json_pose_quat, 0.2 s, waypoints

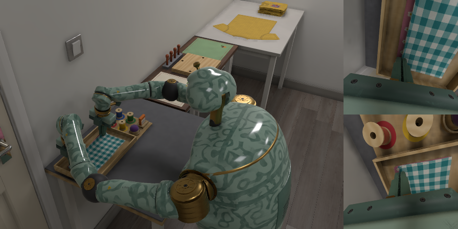R 703 -76 31, 14 1 -99, -99 1 -14, 2. L 700 131 27, 13 1 -99, -99 0 -13, 2. Base. Camera -88 808 1004, 36 -71 -60, -89 -45 1
{"right": {"position": [0.703, -0.076, 0.031], "rotation": [0.053, -0.702, 0.709, -0.048], "gripper": 0.002}, "left": {"position": [0.700, 0.131, 0.027], "rotation": [0.050, -0.706, 0.705, -0.041], "gripper": 0.002}, "base": [0.000, 0.000, 0.000]}

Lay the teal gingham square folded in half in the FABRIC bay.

{"right": {"position": [0.703, -0.076, 0.032], "rotation": [0.053, -0.702, 0.709, -0.047], "gripper": 0.020}, "left": {"position": [0.701, 0.131, 0.026], "rotation": [0.051, -0.706, 0.706, -0.037], "gripper": 0.020}}
